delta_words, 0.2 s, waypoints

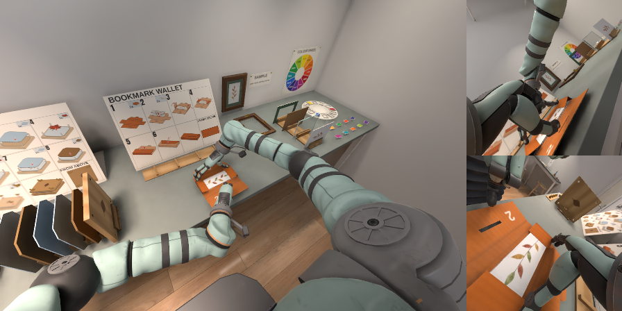R -51 571 441, 1 100 -5, -85 -2 -53, 81, tips 13 -31 89, 18 110 90, 4 111 91. L 12 530 341, 3 75 66, -4 66 -75, 2, tips 14 -14 104, 16 -27 66, 5 -30 61. Base. Camera 579, 4 72 70, 100 -6 0

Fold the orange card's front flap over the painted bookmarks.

R down 4 tipnear 1 tipleft 1t497502502i500500500m499500500 L right 17 down 10 near 13 tipaway 2 cw 3 open 1t499501500i500500500m500501500 B500500500
